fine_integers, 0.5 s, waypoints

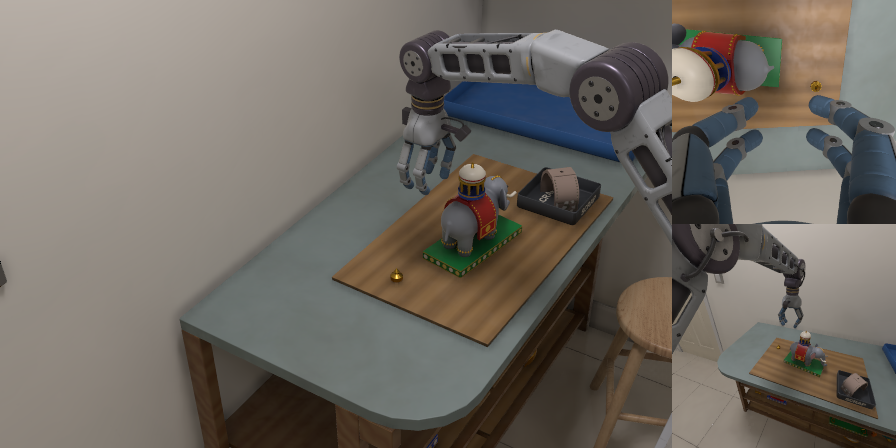R 950 -150 222, 0 0 -100, 7 100 0, 47, tips 18 -32 146, 18 31 146, -18 31 147, -18 -31 147. Base. Camera 244 1106 1131, 49 -66 -58, -82 -57 -5
95019,-14968,22224,-1129,-31389,78,4700,1834,-3152,14640,1842,3148,14646,-1842,3087,14674,-1842,-3083,14650,0,0,0

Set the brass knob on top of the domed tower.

99183,-7119,6388,4837,-31106,122,4681,1830,-3146,14644,1842,3190,14637,-1842,3122,14680,-1842,-3183,14650,3,18,0
